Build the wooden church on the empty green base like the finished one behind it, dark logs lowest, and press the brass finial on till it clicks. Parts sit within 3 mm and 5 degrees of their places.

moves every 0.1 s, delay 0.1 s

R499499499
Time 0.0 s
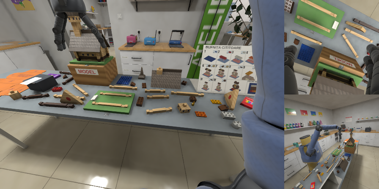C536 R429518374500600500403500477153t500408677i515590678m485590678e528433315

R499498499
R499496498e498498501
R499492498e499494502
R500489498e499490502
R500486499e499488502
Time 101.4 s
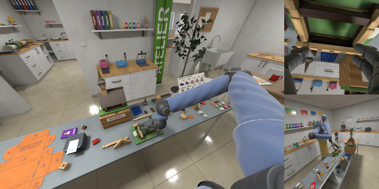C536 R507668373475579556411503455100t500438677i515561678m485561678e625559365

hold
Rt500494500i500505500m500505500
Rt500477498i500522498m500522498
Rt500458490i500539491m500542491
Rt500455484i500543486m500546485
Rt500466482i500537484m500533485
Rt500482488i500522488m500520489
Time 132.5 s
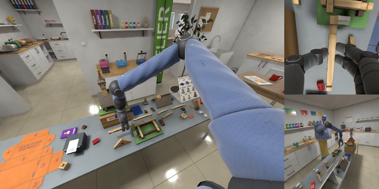C536 R466662361501600496541496409010t500483675i515515677m485515678e554522382

R563504504501501499500e562501494
R563504500e561500491
R562503499e561500487
R562504498e562502484
R559505498e560505483
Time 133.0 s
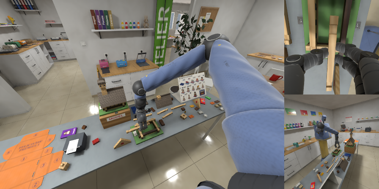C536 R499664363501600497540497408010t500483675i515515677m485515678e586522378

R552504499
R536508499e543517487
R521510498e531526492
R508507499e516520497
hold
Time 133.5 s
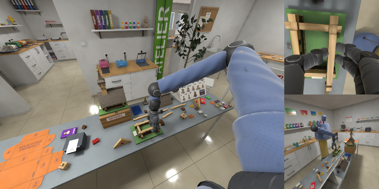C536 R519668363501600496540496408010t500483675i515515677m485515678e611528371

hold
R499499498
hold
hold
R498504499499501500500
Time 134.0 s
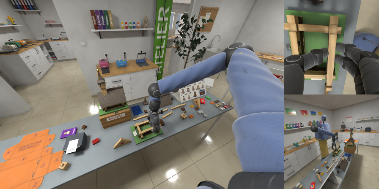C536 R519669363502600497540496408010t500483675i515515677m485515678e612530371

R496509498498501499500
R497510498
R498508499
R500507499
R500506499
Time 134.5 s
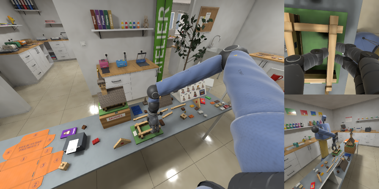C536 R519673362503600495539494408010t500483675i515515677m485515678e609533372

hold
hold
R499499499
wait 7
Rt500524489i500479491
Rt500512495i500490496m500490496
Rt500499500i500500501m500500501
Rt500499500i500502500m500502500
Rt500498500i500503500m500503500
Rt500497499i500503499m500503499
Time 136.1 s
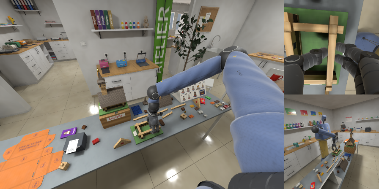C536 R519674363502600495539494408013t500481676i515517678m485517678e609534372

Rt500495500i500505500m500506500
Rm500505500
Rt500497501
R500492499i500502500
R500483499t500498500i500502500m500501500
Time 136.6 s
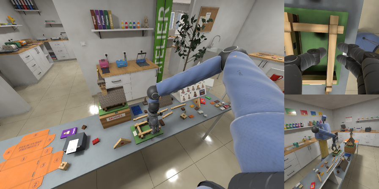C536 R519674362502600495539494408024t500476676i515522678m485523678e609534372

R502477502t500498500m500501500
R506474506500499500500
R513477515500498500500
R520484522500498500500e524490486
R528492532500497500500e528494484
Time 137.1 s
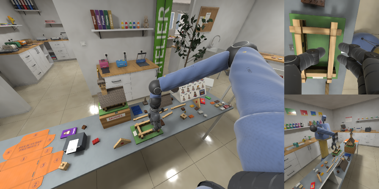C536 R522664366502600495540494409028t500474676i515524678m485524678e615528369

R534498538500496500500e530499483
R538503543501496500500e528504484
R540505545501495500500e526506485
R541506547501495500500e522507487
R542507546501495500500e521515488
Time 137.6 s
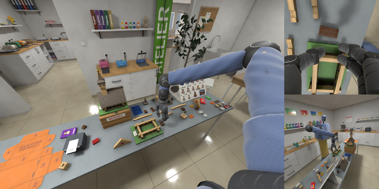C536 R540664387501600495547495412028t500474676i515524678m485524678e629527360

R540506545502495500500e519521490
R538507541502496499500
R530508532501497499500
R518511520
R507509509
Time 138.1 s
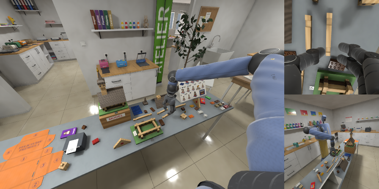C536 R559668408502600496553495415028t500474676i515524678m485524678e636534356

R502503503
hold
R499498498501500500500
hold
R499503499
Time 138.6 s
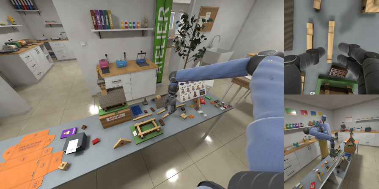C536 R562671412502600496554496416028t500474676i515524678m485524678e637535356

R499511500
R499520500
R499526499e497524505
R500524499t500504500i500495500m500496500e501528502
R500519499e501520501
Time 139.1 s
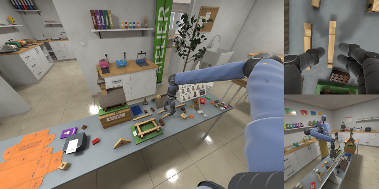C536 R562679412502600496554495416028t500474676i515524678m485524678e636541357

R500510499t500504500m500496500
Rt500504500i500495500m500495500
Rt500504500i500495500
Rt500504500i500495500m500495500
R499499499t500501500i500495500m500495500
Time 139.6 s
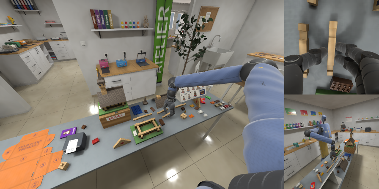C536 R563684412502600496554496416017t500479676i515518678m485519678e636544358

Ri500499500m500499500
Rt500511496i500491497m500492497
Rt500522490i500484493m500485493
Rt500528486i500479490m500480490
R499492499
R499481499i500478490m500479491
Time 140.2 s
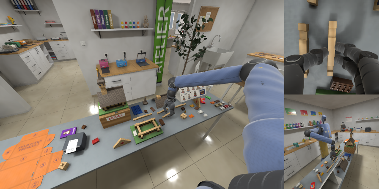C536 R562684412502600496554496416010t500483676i515515678m485515677e636545358

R498472497500497500500
R496467494500492500500
R489468489500485500500
R480472480500477500500e496482501
R472479474500470500500
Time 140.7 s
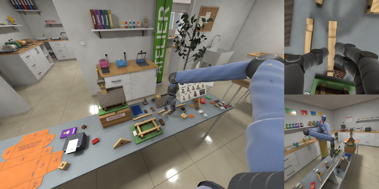C536 R560671410502600497563496423010t500483675i515515678m485515677e638539355

R470485471500467500500
R470491470500465500500
R471492471500465500500
R470494471500465500500e483491510
R469494470500465500500
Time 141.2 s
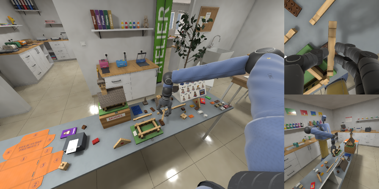C536 R546665396503600499596497472010t500483675i515515678m485515677e633533358

R467494468500466500500
R466495467499468499500
R471499472499474499500
R480505480499483500500
R490507489500492500500
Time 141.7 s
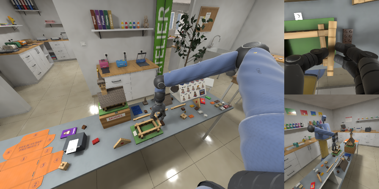C536 R531663381504600501596496526010t500483675i515515678m485515677e621529366

R497503495500497500500
hold
hold
R499499500
R497502500
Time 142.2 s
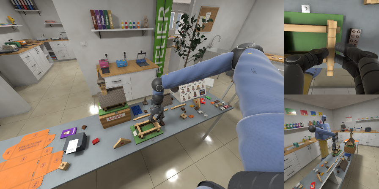C536 R527665377504600501593496537010t500483675i515515678m485515677e618530367

R496506500e495503503
R497508500501500500500
R498508499
R499507498
R500506499
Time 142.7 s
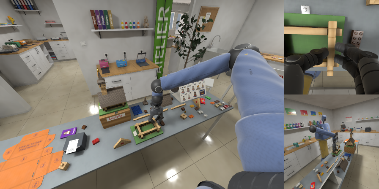C536 R526668378504600502593496537010t500483675i515515678m485515677e617531368

hold
hold
hold
Rt500514495i500488496m500489496
Rt500499500i500499500m500499500
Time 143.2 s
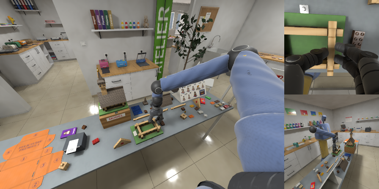C536 R526671378504600502593496537010t500483676i515515678m485515677e617533368

Rt500499500i500501500m500501500
Rt500498500i500503500m500503500
Rt500497499i500504499m500504499
Rt500495500i500507500m500506500
Rt500495500i500506500
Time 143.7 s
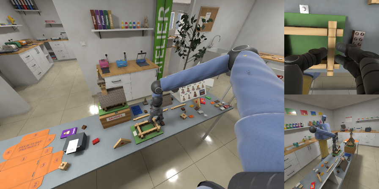C536 R526671378504600502593496537018t500479676i515518678m485519677e617533368

Rt500498501
R499493498
R499483499500501500500
R501475502500504500500t500499500i500501500m500502500
R504473508500509500500
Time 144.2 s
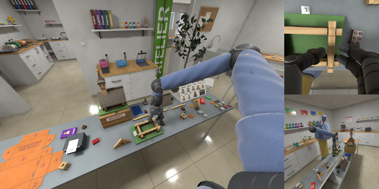C536 R526668378504600502593496537025t500475677i515523678m485523678e617531368

R509478517500517500500e511491492
R515487528500524501500e514497491
R519495534500529501500e514504492
R521501537500533501500e514509493
R520505536500535500500e508511497
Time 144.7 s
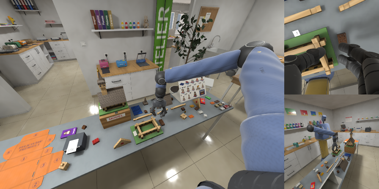C536 R534660391503600500600497497028t500474676i515524678m485524678e624527364

R519507535500536500500
R518507535500537500500
R519508536500536500500
R520508538500535499500
R522510539501534499500e496511504
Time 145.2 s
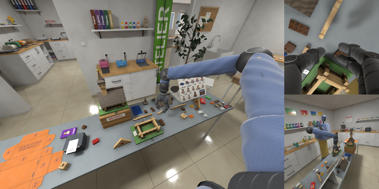C536 R544664411502600497577496436028t500474676i515524678m485524678e627534362

R518511534501528499500e496510504
R512513523501518499500
R506511511501509499500
R502504504501503500500
hold
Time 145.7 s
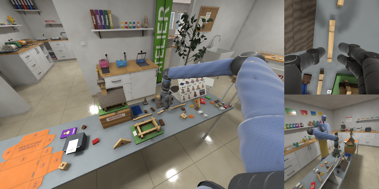C537 R551670424502600496549495413028t500474676i515524678m485524678e625539364

R499498498
hold
hold
R500506499
R502515499
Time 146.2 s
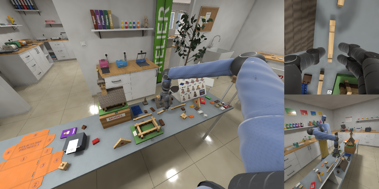C536 R551671424502600496549496413028t500474676i515524678m485524678e625539364

R501523499500501500500
R500526500t500504500i500495500m500496500
R499523499t500505500
R499515499t500505500i500495500m500496500
R499507499t500505500i500494500m500496500
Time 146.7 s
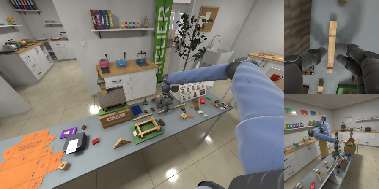C537 R552683424502600496548495412020t500478676i515520678m485521678e624546365

Rt500505500i500495500m500496500
Rt500505500i500494500m500496500
Rt500499500i500500499m500496500
Rt500505498i500495498m500497499
Rt500516493i500487495m500489496
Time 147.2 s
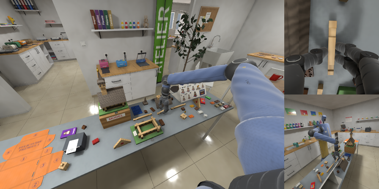C536 R552685424502600496548496412014t500481677i515517679m485517678e624547366

Rt500527487i500479491m500482492
Rt500528485i500478490m500480491
Rt500527486i500477490m500479491
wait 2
R500497499
hold
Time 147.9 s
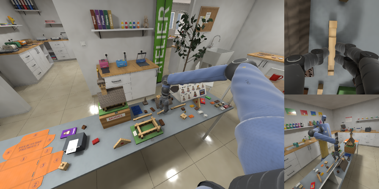C536 R552685424502600496548496412010t500484676i515516678m485516678e624547366

hold
hold
R499487498
R499475498500499500500e502488498
R497465496500496500500e503483497
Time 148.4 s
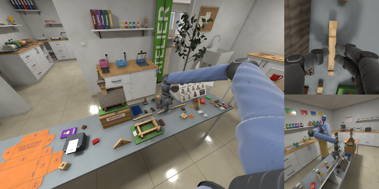C537 R552681424502600496548496412010t500484676i515516678m485516678e624546365

R494463493500493500500e502482497
R488465487500490500500e499481498
R481470481500487500500e498484499
R473474472500483500500
R466479465500478500500
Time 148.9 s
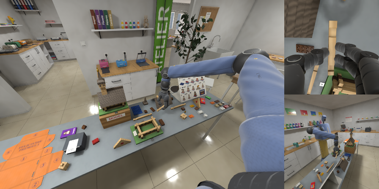C536 R546665418502600497563497422010t500484676i515516678m485516678e626535363

R460484460500473500500
R457488456500470500500e481489509
R455492454500468500500e474490512
R453495452499466500500e471492514
R452497451499465500500e467494515
